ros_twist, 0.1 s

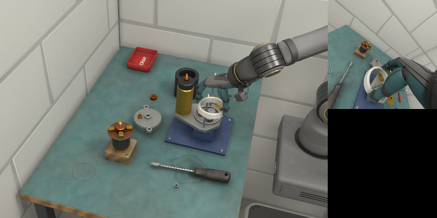R 389 164 218, 2 -1 -100, 93 -37 2, 68, tips 14 -2 105, 17 78 106, 3 78 105. Base. Camera 320 977 901, 18 -73 -66, -96 -27 4

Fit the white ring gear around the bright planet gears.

twist: {linear: {x: 0.042, y: -0.209, z: 0.084}, angular: {x: -0.02, y: -0.03, z: -0.41}}
gripper: {position: 0.053}
thumb: {thumb_x: 0.000, thumb_y: 0.000, thumb_z: 0.000}
index: {index_x: 0.000, index_y: 0.000, index_z: 0.000}
middle: {middle_x: 0.000, middle_y: 0.000, middle_z: 0.000}
cmd_vel: {linear: {x: 0.000, y: 0.000}, angular: {z: 0.00}}
